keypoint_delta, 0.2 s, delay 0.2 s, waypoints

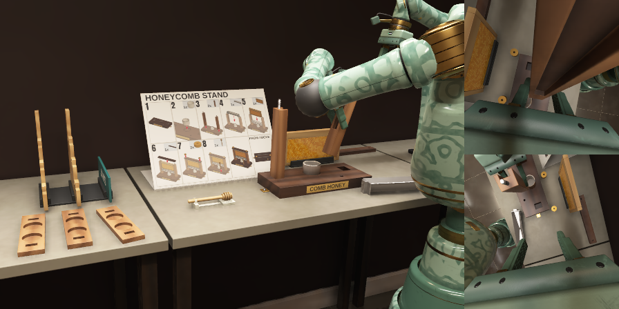R 508 137 1544, -25 97 -7, -28 0 96, 61. L 346 306 1442, 41 90 17, 39 0 -92, 41. Base. Camera 509, 1 28 96, 100 -2 0

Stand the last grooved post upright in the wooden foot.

R501500501497499498497499498 L510562542549458538560457513 B500500500
